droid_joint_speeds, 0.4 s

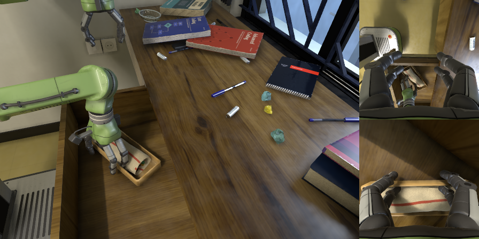R joints -10 7 1 79 139 116 29, 429 -148 691, -12 -7 -99, -53 85 1, 87, tips 18 -52 147, 18 51 147, -18 53 146, -18 -52 147. L joints -5 -10 62 62 62 -150 -113, 497 163 916, 0 0 -100, 100 0 0, 72, tips 18 44 147, 18 -44 147, -18 -44 147, -18 44 147. Torso joints 735. Base. Camera 508 -619 1256, 22 69 -69, 95 -30 0

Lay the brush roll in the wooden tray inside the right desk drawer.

[-0.03, 0.11, -0.03, -0.13, 0.04, -0.07, 0.07, 0.31, 0.000, 0.000, 0.000, 0.000, 0.000, 0.000, 0.000, 0.000, 0.000, 0.000, 0.000, 0.000, 0.00, 0.01, -0.01, -0.01, 0.00, 0.00, 0.00, 0.43, 0.000, 0.000, 0.000, 0.000, 0.000, 0.000, 0.000, 0.000, 0.000, 0.000, 0.000, 0.000, -0.001, 0.000, 0.000, 0.000]
